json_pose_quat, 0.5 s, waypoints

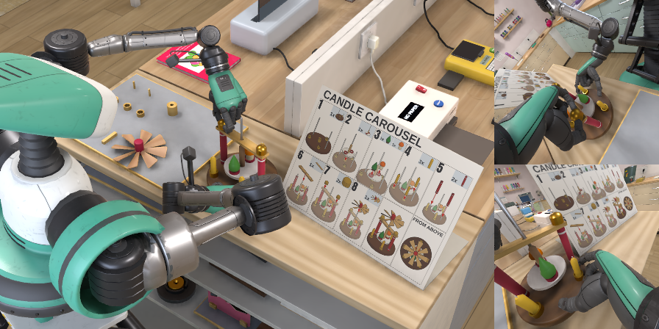R 489 59 29, 59 48 -65, 64 -77 1, 50, tips 23 3 125, 20 93 126, 6 44 73, -9 41 65, -21 39 58. L 539 164 139, 0 -1 -100, 23 97 0, 10, tips 18 -29 106, 18 -64 107, 6 -45 63, -10 -42 56, -22 -42 51. Base. Camera -289 -935 1277, 47 57 -68, 77 -64 -1
{"right": {"position": [0.489, 0.059, 0.029], "rotation": [0.137, -0.853, -0.313, -0.395], "gripper": 0.050, "thumb": [0.023, 0.003, 0.125], "index": [0.020, 0.093, 0.126], "middle": [0.006, 0.044, 0.073], "ring": [-0.009, 0.041, 0.065], "little": [-0.021, 0.039, 0.058]}, "left": {"position": [0.539, 0.164, 0.139], "rotation": [0.002, 0.118, 0.993, -0.003], "gripper": 0.010, "thumb": [0.018, -0.029, 0.106], "index": [0.018, -0.064, 0.107], "middle": [0.006, -0.045, 0.063], "ring": [-0.010, -0.042, 0.056], "little": [-0.022, -0.042, 0.051]}, "base": [0.000, 0.000, 0.000]}

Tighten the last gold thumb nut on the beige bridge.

{"right": {"position": [0.489, 0.058, 0.019], "rotation": [0.140, -0.857, -0.313, -0.384], "gripper": 0.049, "thumb": [0.015, 0.003, 0.125], "index": [0.015, 0.091, 0.126], "middle": [0.006, 0.044, 0.072]}, "left": {"position": [0.539, 0.162, 0.138], "rotation": [0.000, 0.440, 0.898, -0.001], "gripper": 0.000, "thumb": [0.018, -0.040, 0.102], "index": [0.020, -0.055, 0.103], "middle": [0.006, -0.044, 0.063], "ring": [-0.011, -0.042, 0.057]}}
